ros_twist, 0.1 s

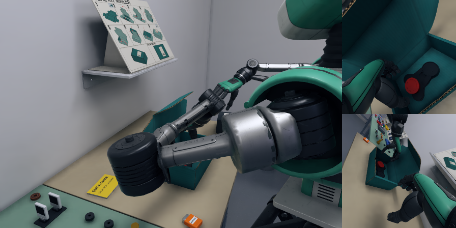R 434 -222 171, 23 24 -94, 14 95 27, 76, tips 15 1 125, 21 92 126, 4 93 126, -13 93 122, -28 94 108. L 401 81 104, 0 1 -100, -99 -14 0, 68, tips 15 -5 124, 21 -88 125, 4 -88 126, -13 -89 122, -27 -91 109. Base. Camera -59 647 521, 63 -69 -37, -74 -67 1

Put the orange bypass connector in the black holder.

right_twist: {linear: {x: 0.000, y: 0.000, z: 0.000}, angular: {x: 0.00, y: 0.00, z: 0.00}}
right_gripper: {position: 0.076}
right_thumb: {thumb_x: 0.000, thumb_y: 0.000, thumb_z: 0.000}
right_index: {index_x: 0.000, index_y: 0.000, index_z: 0.000}
right_middle: {middle_x: 0.000, middle_y: 0.000, middle_z: 0.000}
right_ring: {ring_x: 0.000, ring_y: 0.000, ring_z: 0.000}
right_little: {little_x: 0.000, little_y: 0.000, little_z: 0.000}
left_twist: {linear: {x: -0.054, y: 0.074, z: 0.007}, angular: {x: -0.04, y: 0.11, z: -1.31}}
left_gripper: {position: 0.068}
left_thumb: {thumb_x: 0.000, thumb_y: 0.000, thumb_z: 0.000}
left_index: {index_x: 0.000, index_y: 0.000, index_z: 0.000}
left_middle: {middle_x: 0.000, middle_y: 0.000, middle_z: 0.000}
left_ring: {ring_x: 0.000, ring_y: 0.000, ring_z: 0.000}
left_little: {little_x: 0.000, little_y: 0.000, little_z: 0.000}
cmd_vel: {linear: {x: 0.000, y: 0.000}, angular: {z: 0.00}}
